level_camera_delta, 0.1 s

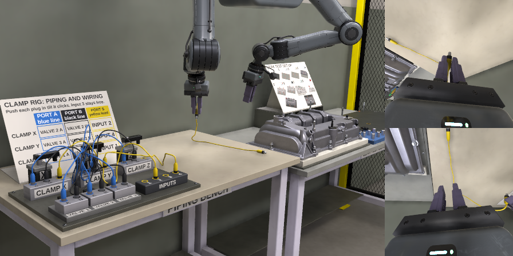R 247 311 1934, -19 97 11, -50 0 -86, 20. L 26 343 1818, 3 97 23, -99 0 14, 12. Base. Camera 537, 1 22 97, 100 -2 0

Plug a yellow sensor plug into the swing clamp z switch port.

R501500501500500500500 L502500501500500500488 B500522497
